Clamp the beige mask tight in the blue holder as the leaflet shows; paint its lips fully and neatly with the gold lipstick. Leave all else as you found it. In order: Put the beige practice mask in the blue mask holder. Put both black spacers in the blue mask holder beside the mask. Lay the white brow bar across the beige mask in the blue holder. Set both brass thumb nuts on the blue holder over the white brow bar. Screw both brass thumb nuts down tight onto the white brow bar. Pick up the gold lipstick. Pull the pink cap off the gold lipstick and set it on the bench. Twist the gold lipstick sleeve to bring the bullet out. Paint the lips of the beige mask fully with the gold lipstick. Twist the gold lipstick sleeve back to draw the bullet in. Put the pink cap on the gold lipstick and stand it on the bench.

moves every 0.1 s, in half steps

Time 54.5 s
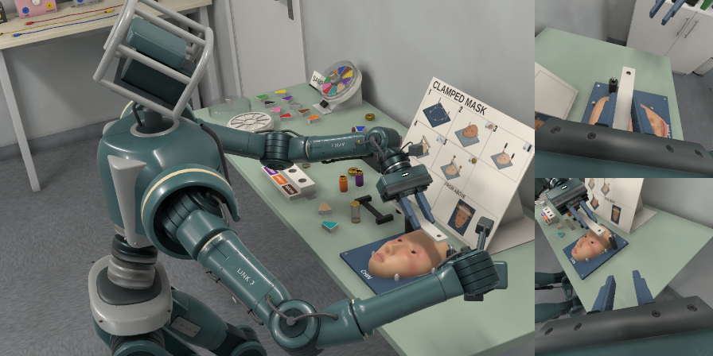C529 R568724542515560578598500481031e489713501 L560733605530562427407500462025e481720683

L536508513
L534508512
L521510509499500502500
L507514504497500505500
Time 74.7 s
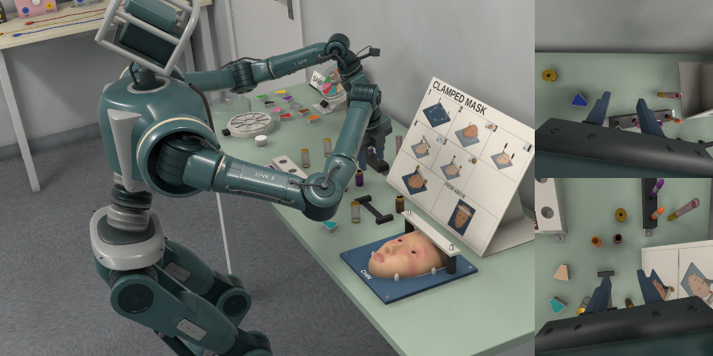C529 R539735685504596526584482552046e504712610 L551732764544590498515490402046e456705780

R476510593479474497500e509478609 L496520606511454501500
R476510593479474497500e500478612 L496526606510454499500
R478510592477476500500 L497530602512456497500
R480510592477476500500 L495534602511456495500
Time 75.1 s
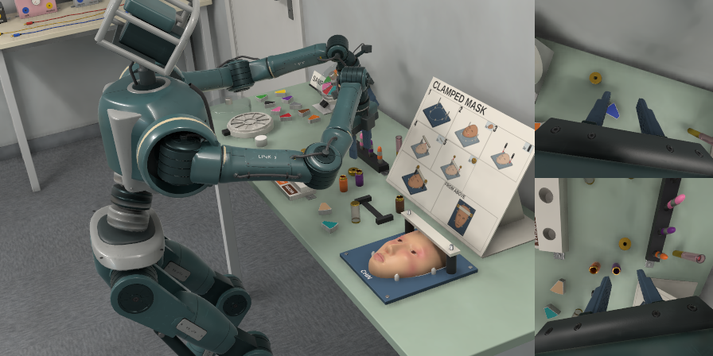C529 R534738706501599510572492569046e505705635 L550738787541589519548497412046e454705782

R481508587479476499500 L496532596511458495500
R486504559487484499500 L496522565507472496500
R494502526496494499500 L499508527504488499500
R501502504500498500500 L500502506
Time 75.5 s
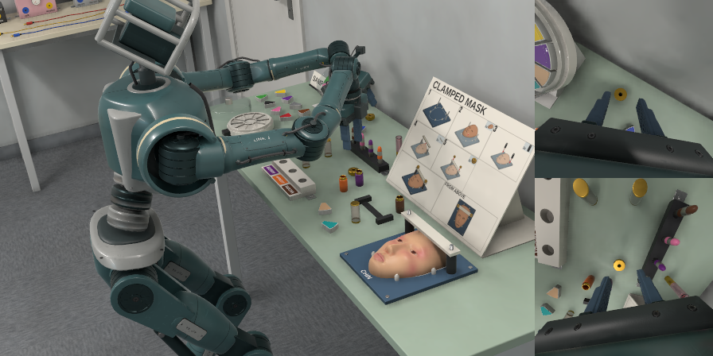C529 R531739719500600500563500578046e500699653 L549742802538587532566500425046e454706782

hold
L500500500
hold
R500500500
hold
R500504500 L500504500
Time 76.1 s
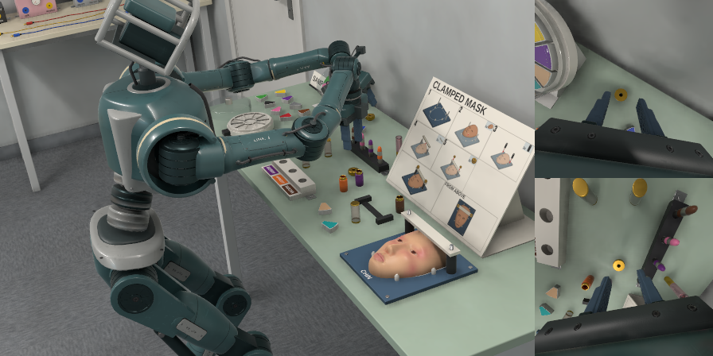C529 R531739719500600500563500578046e500699653 L549742802538587533566500424046e454706782

R497530495 L503524503
R495558489 L506546509
R495568487 L508554508
R493562489 L506548509
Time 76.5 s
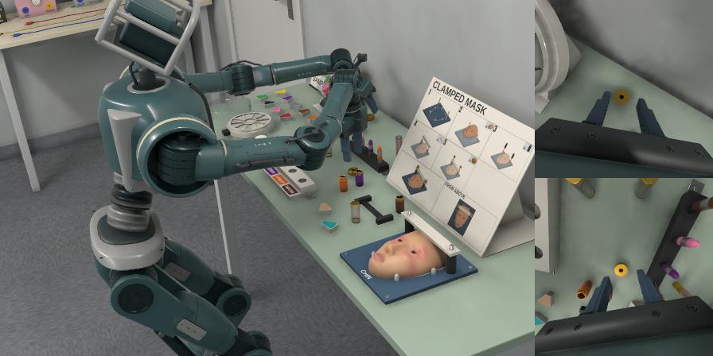C529 R530749717500600500563500578046e500705650 L551750803537587533566500424046e455708780

R494550493 L506534509
R500538498 L508526506
R500524500 L505518505
R500514500 L503512505
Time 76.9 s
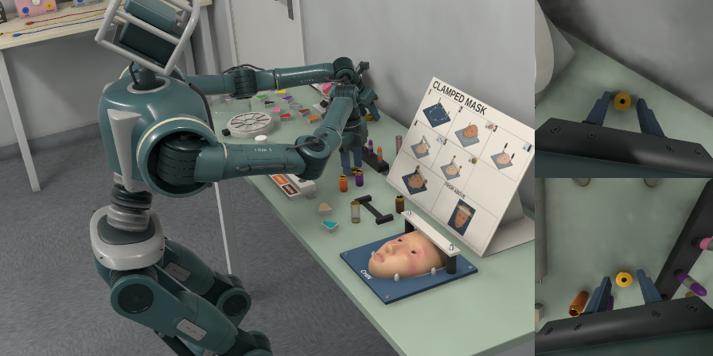C529 R530758716500600500563500578046e499709648 L552757805538587533566500425046e457710778

L502506501
R500502500
hold
hold
hold
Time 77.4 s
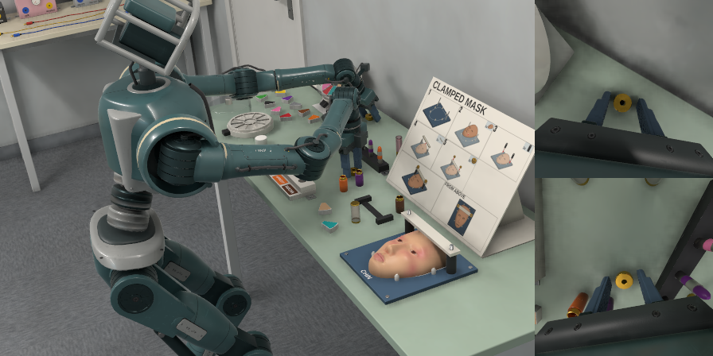C529 R530759716500600500563500578046e499710648 L552757805538587533566500425046e457710777

R500500500500500500460 L500500500500500500460
R500500500500500500460 L500500500500500500460
R500500500500500500460 L500500500500500500460
R500500500500500500466 L500500500500500500467
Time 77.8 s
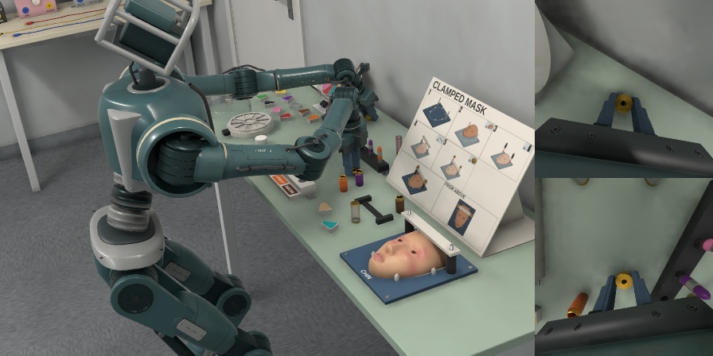C529 R530759716500600500563500578028e499710648 L552757805538587533566500425027e457710777

hold
hold
R500486500 L500482500
R500464500 L500452502
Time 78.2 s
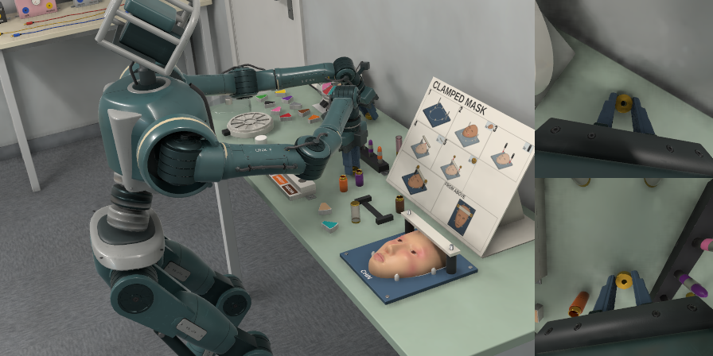C529 R530757716500600500563500578027e499709648 L552755805538587533566500425026e457709778

R500438498e506478500 L499422502
R500422498e507468502 L496404501500498498500
R500412500e506460507 L480406493
R498412500e505452505 L452428481500500500500
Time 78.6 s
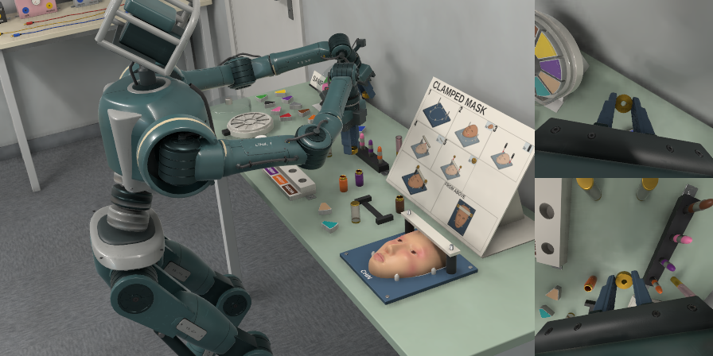C529 R529739716500600500563500578027e501702649 L549736804538586533566499425026e455703782

R498432500e505456503 L425454472
R500470500 L411482465
L404498463
R500500500 L401502461
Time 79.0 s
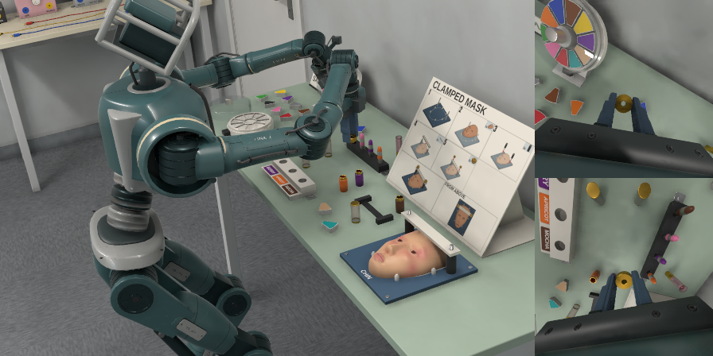C529 R529733716500600500563500578027e502697649 L530731797539586533566500425026e440705794

L422502468
L461502483
L491504496
hold
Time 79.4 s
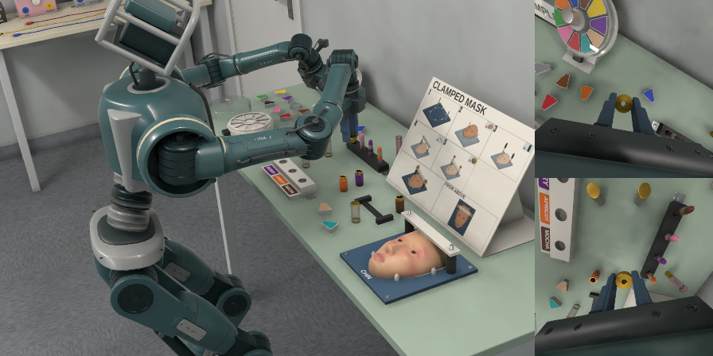C529 R529733716500600500563500578027e502697649 L522732794538586533566500425026e432706798

hold
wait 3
L502500500
hold
L500500500
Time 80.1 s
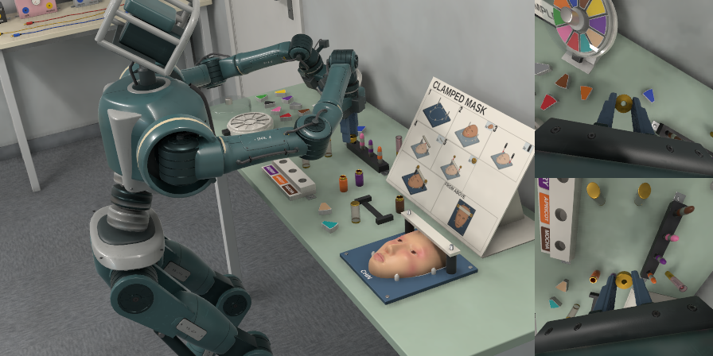C529 R529733716500600500563500578027e502697649 L522732794538586533566500425026e433706797

hold
hold
R500492500e500492500 L500492500e500496498
R500478500e500478500 L500478500e500482498
R500464500e500464500 L500464498e500466500
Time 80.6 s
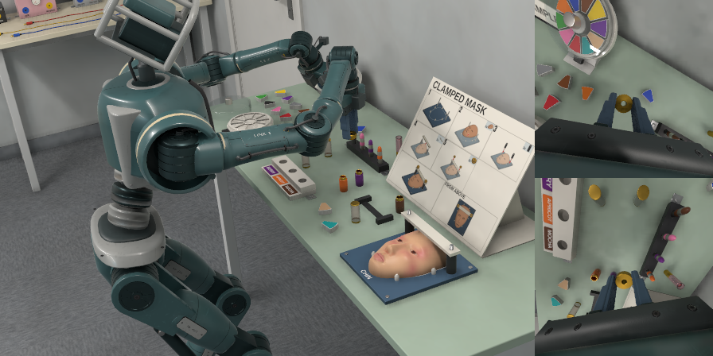C529 R529730716500600500563500578027e502694649 L522729794538586533566500425026e433705797

R500454500e500458500 L500454500e500458500
R500446500e500450500 L500446500e502454500
R500446500e500450500 L500446500e502452500
R500454498e500456500 L500452500e500454500
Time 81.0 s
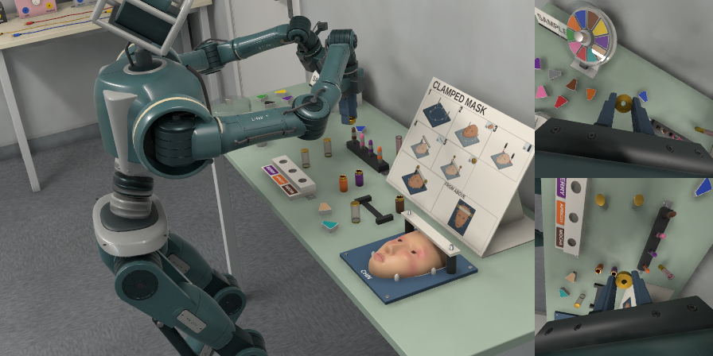C529 R529718716500600500563500578027e502684649 L522717793538586533566500425026e433695797

R500456500e500456500 L500456500e500454500
R500456500e500454500 L500456500e498456500
R500458500e500456500 L500458500e498456500
R500456500e500456500 L500458500e498456500
